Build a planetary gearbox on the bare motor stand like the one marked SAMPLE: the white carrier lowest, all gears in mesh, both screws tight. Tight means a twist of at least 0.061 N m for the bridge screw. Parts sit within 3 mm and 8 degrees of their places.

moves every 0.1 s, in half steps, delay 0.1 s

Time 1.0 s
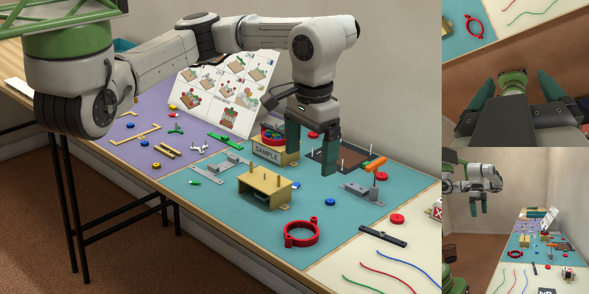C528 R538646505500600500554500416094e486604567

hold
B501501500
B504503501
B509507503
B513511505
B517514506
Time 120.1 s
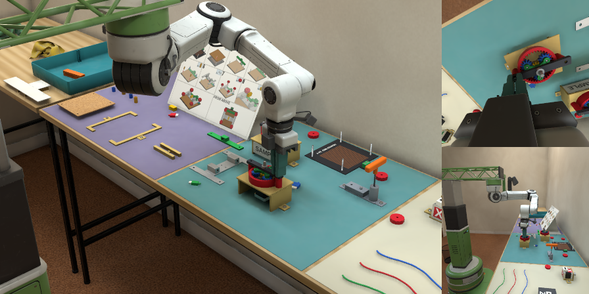C528 R532710602500600500458500591008e490626669

R500498500500610500500e507478495
R500498500500612500500
R500498500500604500510
R500498500500566500506e503490497
R500498500500526500500
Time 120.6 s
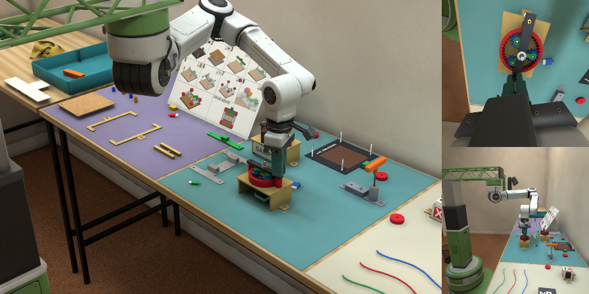C528 R532710602500600500549500587008e491622668

hold
hold
hold
hold
hold
R500500500500454500500
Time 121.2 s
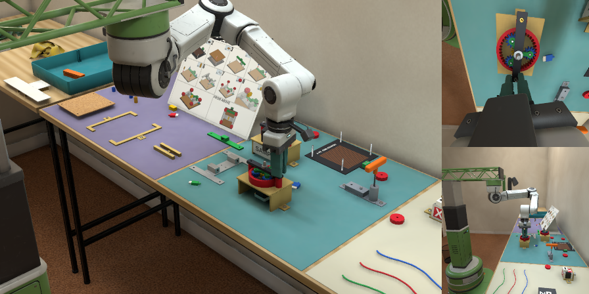C528 R532710602500600500554500584014e491621668

R499500499500410500500
R500500500500390500500e494516503
R500500500500390500500
R500498500500388500500e494514503
R499498499500388500500
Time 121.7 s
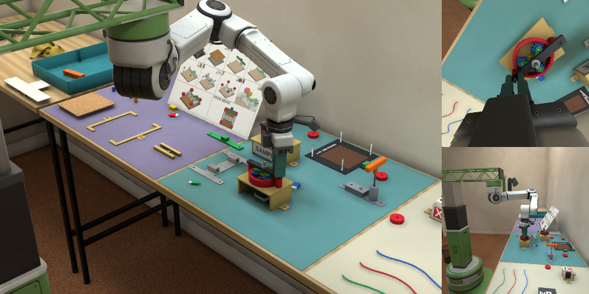C528 R532710603500600500475500597014e490625668

R499500499500388500500e499516501
R500500500500390500500
R500500500501390499500e496518502
R500502500500388500500e496516502
R500498500500388500500
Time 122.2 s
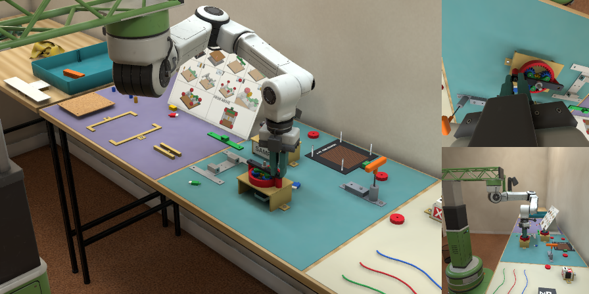C528 R532710602500600500402500520014e488630669

R500498500500388500500
R499500499500388500500e494524500
R500500500500388500500
R500500500500390500500e496524499
R500502500500390500500
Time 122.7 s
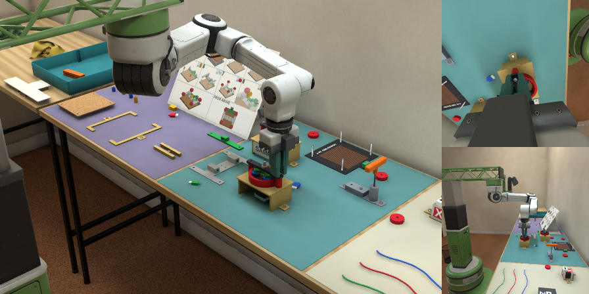C528 R532710602500600500425500434014e487635670

R500500500500388500500e494524500
R500498500500388500500
R500498500500388500500e494526497
R499500499500388500500
R500500500500388500500e494526497
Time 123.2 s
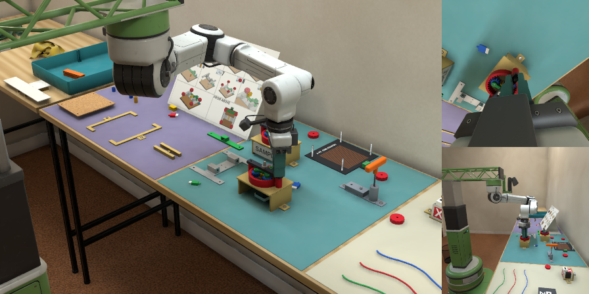C528 R532710603500600500526500403014e485643669

R500500500500390500500
R500500500500390500500e494526497
R499500499500388500500
R500500500500388500500
R500500500500388500500e490538493
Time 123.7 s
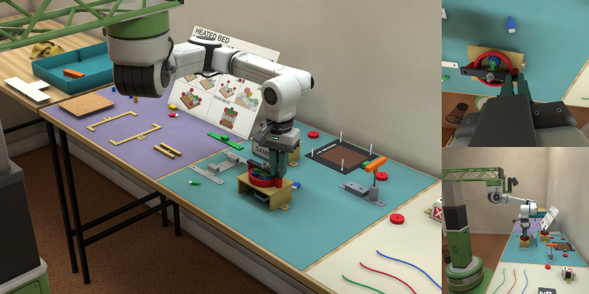C528 R532710602500600500592500462014e483650669

R500500500500388500500
R500500500500396500500e491534492
R500500500500434500500
hold
hold
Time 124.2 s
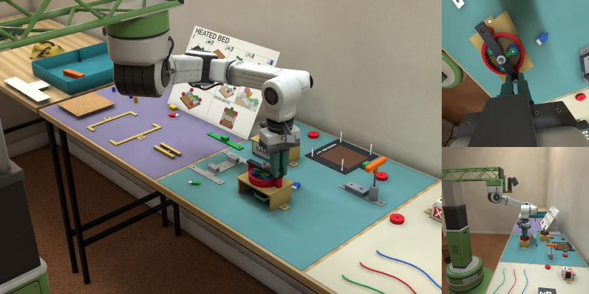C528 R532710603500600500592500540014e481658667

R500498497501500499487
hold
hold
hold
hold
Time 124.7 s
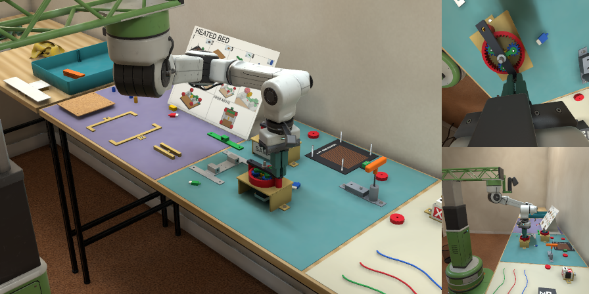C528 R532710602500600500592499540008e481659667

hold
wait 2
R499500501499546501500
R499500501499592501500e506466508
R499500501500610500500
R500500500501612499500e512458508
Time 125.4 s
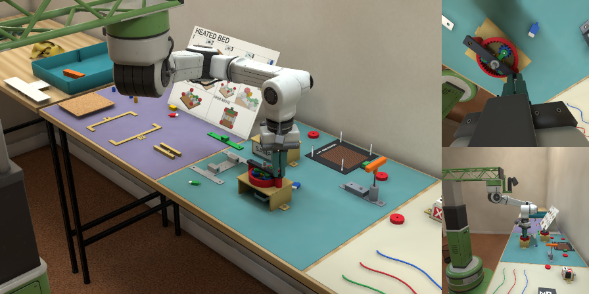C528 R532710602500600499600500499007e481655668

R500500500501612501500
R500500500501612501500
R500500500500612500500e507468504
R500500500500612500500
R500500500500612500500e509466502
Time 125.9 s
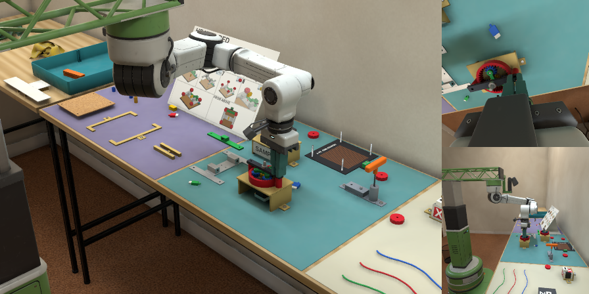C528 R532710602500600500552500414007e484646669

R500500500500612500500
R500500500500612500500e509466502
R500500500500612500500
R500500500500612500500
R500500500500612500500e507472501
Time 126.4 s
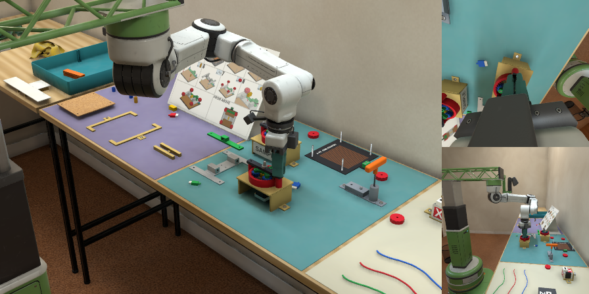C528 R532710602500600500454500411007e486638670

R500500500500612500500
R500500500500612500500
R500500500500612500500e506478500
R500500500499612499500
R499500499499612499500e507474498
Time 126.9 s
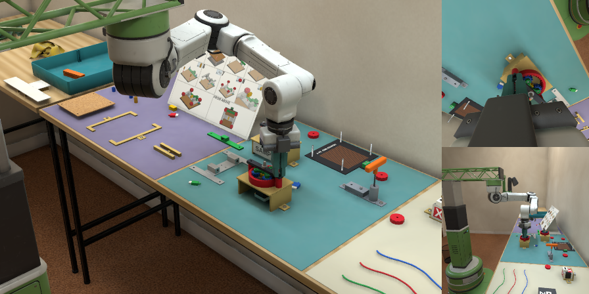C528 R532710603500600500400500493007e488632669

R499500499500612500500
R499500499500612500500
R499500499500612500500e506486497
R499500499500612500500
R499500499500612500500e504482498
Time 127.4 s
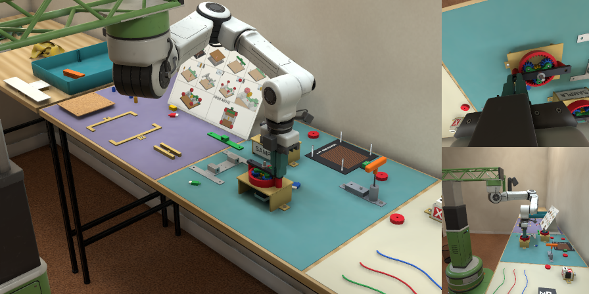C528 R532710602500600500442500581007e490627669

R499500499500612500500
R499500499500612500500e506480497
R497500500500612500500
R497500500500604500510
R499500501501566501506
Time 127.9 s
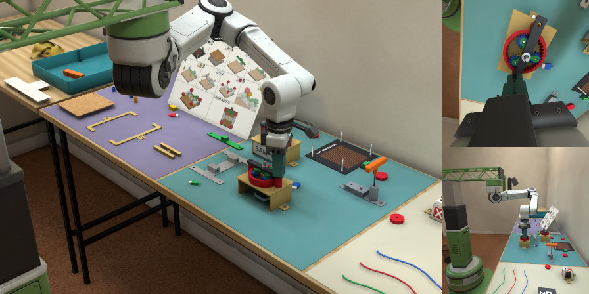C528 R532710602501600500546500589007e491622668

R499500501501526501500
hold
hold
hold
hold
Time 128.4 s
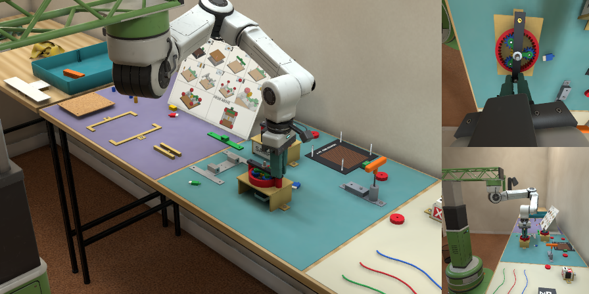C528 R532710603500600500556500583013e491621668

hold
R503488500500492500500
R507476501500478500500e497484500
R514478505500452500500e497488500
R520488508500426500500e500498500
R524494509500412500500e503504500
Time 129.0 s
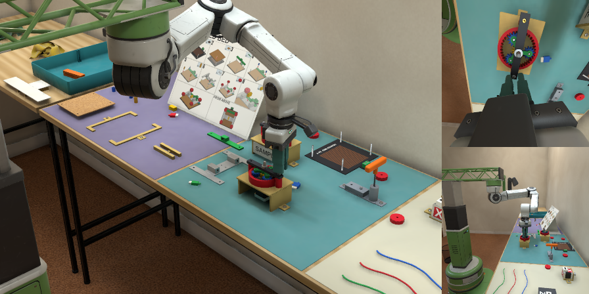C528 R534707603500600500541500591013e491620667

R526496510500408500500e503506500
R526500510500406500500e503508500
R526500510500406500507e503508500
R526500510500406500500e508502497
R526502510501406499500
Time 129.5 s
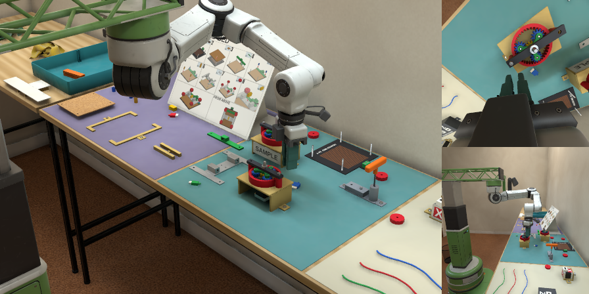C528 R540706606500600500460500592013e492621667

R526504510501406499500
R526504510500406500500e506512497
R527500509500404500500e506504497
R526502510500404500500e510504495
R526502510500406500500e510504495
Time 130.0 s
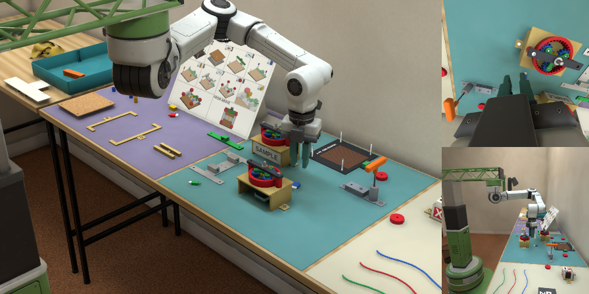C528 R547707609500600500404500529020e494623666

R526504510501406499500e510506495
R526508510500406500500e511508494
R527502512500406500500
R526504510500406500500
R524506509500406500500e508510494
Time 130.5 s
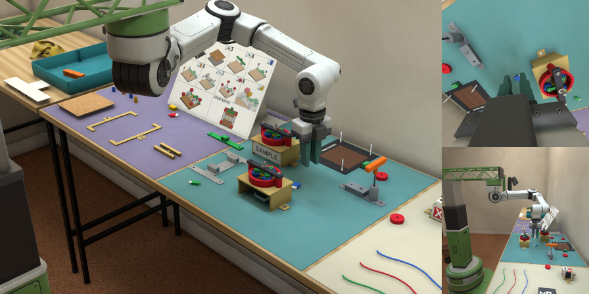C528 R554708612500600500416500446020e496624665

R526506510501406499500e512502492
R526504510501406499500e512506492
R526504510500406500500e512506492
R526510510500404500500e512508492
R527506512500404500500e512510492
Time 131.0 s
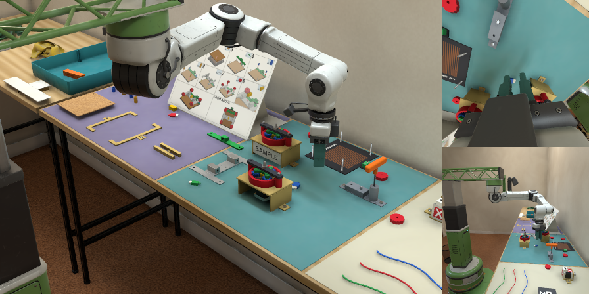C528 R562710615500600500495500400020e500627663

R526506510500406500500e511510494
R526508510500406500500e512508492
R526508510500406500500e514504491
R526508510500406500500
R526508510501406499500
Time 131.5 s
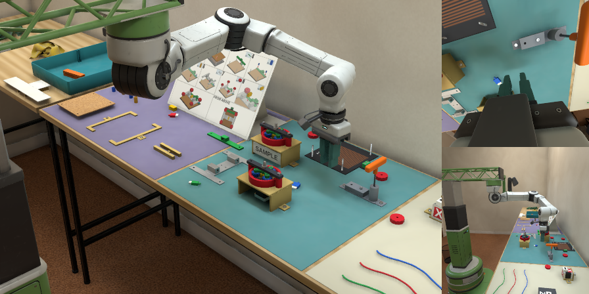C528 R568712618499600500567500426020e503629661

R526510510501406499500e510512493
R526510510500406500500e511508491
R526512510500406500500e516508488
R526514510500406500500e512510490
R526516510501408499500e512512490
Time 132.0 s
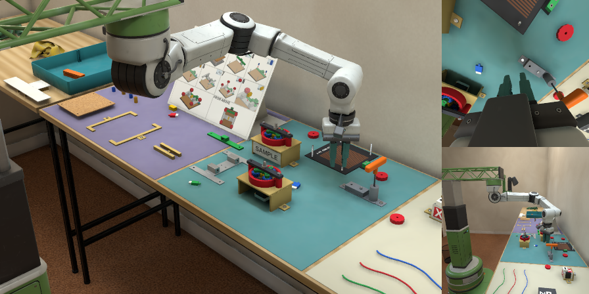C528 R575715621499600500600501502020e506632659

R524516509501412499500e514510488
R519522506500432500500e508516491
R512516505499456499500e504510496
R504514501500480500500
hold
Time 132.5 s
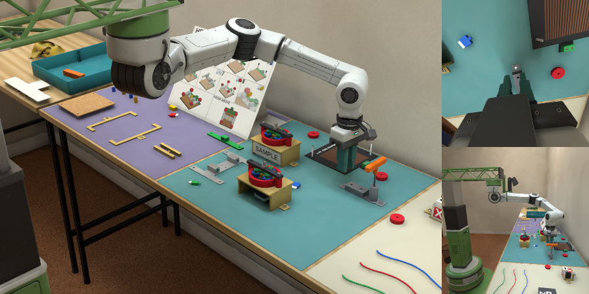C528 R580720623500600500577500564020e509635656

hold
hold
hold
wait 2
R511504488
R523510472
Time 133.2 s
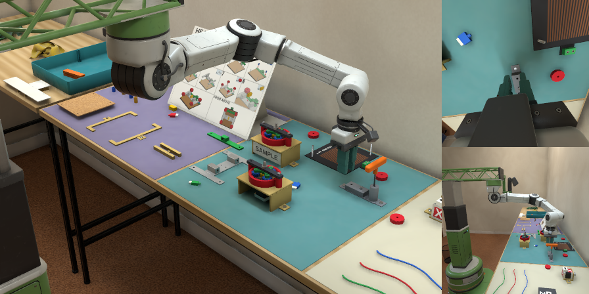C528 R581720623500600500575500566020e510635656

R534518460500498500500
R536520457
R530522465
R519522477
R509522490
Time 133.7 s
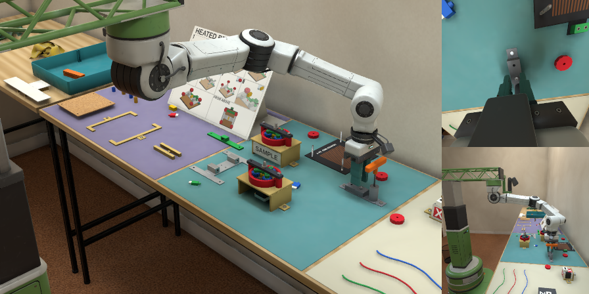C528 R589726614499600500574501567020e518640648

R504522496
R500512500e499500499
hold
R500500500
R500500500500500500480
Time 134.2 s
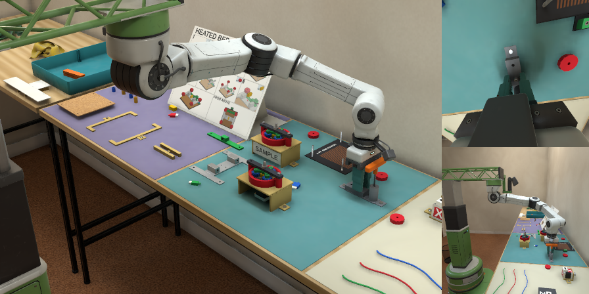C528 R590729613500600500574500567020e519642646

hold
R500498500
hold
hold
hold
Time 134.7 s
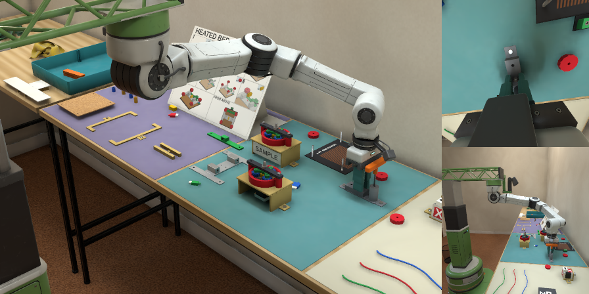C528 R590729613500600500574500567011e519642646

hold
hold
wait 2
Re494508503
Re492526503
Re486542503
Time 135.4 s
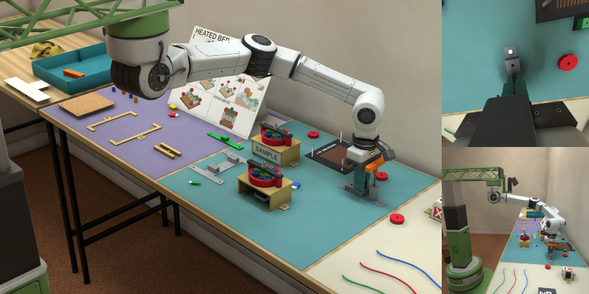C528 R590729613500600500574500567007e519643646

Re485546502
Re484548499
Re487546496
R500492500e489534498
R500476500
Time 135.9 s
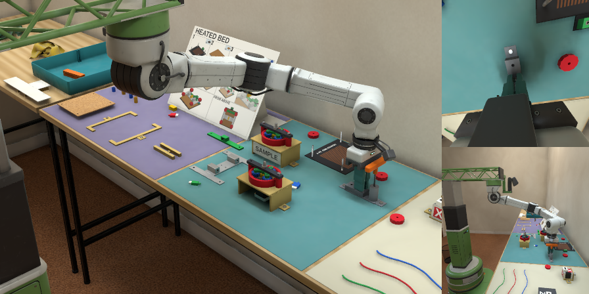C528 R590729613500600500574500567007e516655646

R487462502
R463458504501502499500
R438458508
R414458511499502501500
R400458514499504501500e427484561
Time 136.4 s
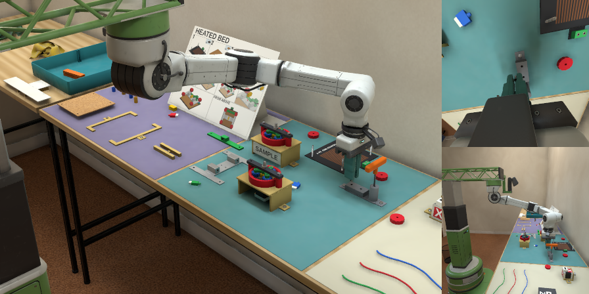C528 R581719614501600501575499566007e509654652

R393460516e425480558
R392464514500504503500
R390468513
R389468514500504503500
R389470514499504501500e411488538
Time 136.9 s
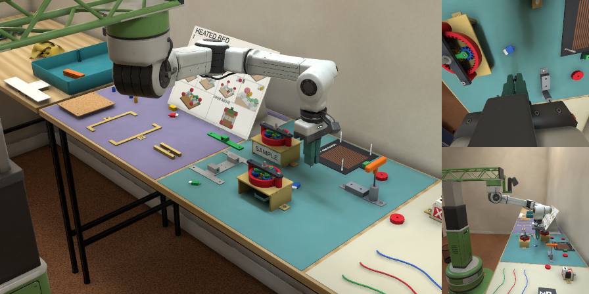C528 R550709618501600500577499563007e484650668

R389474514499504501500e409482533
R389476514
R392482514499504501500
R400490514
R420502510500502503500
